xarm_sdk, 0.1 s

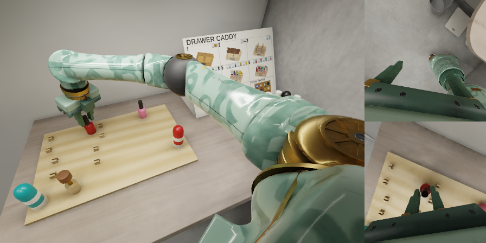R 688 -204 900, 25 3 -97, 14 -99 0, 26. L 363 318 997, 0 1 -100, -18 -98 -1, 110. Base. Head -52 42. Camera 159 -65 1286, 46 -58 -67, -78 -62 0
right.set_servo_cartesian([687.8, -203.5, 900.2, 179.8, -14.6, 8.4])
right.set_gripper_position(202)
left.set_servo_cartesian([362.7, 317.7, 996.7, -179.5, -0.1, -10.3])
left.set_gripper_position(850)
base.move(0.0, 0.0, 0.0)
head.move(-51.5, 42.0)

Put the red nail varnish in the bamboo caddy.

right.set_servo_cartesian([688.0, -203.5, 900.3, 179.8, -14.6, 8.4])
right.set_gripper_position(4)
left.set_servo_cartesian([362.7, 317.5, 996.7, -179.5, -0.1, -10.3])
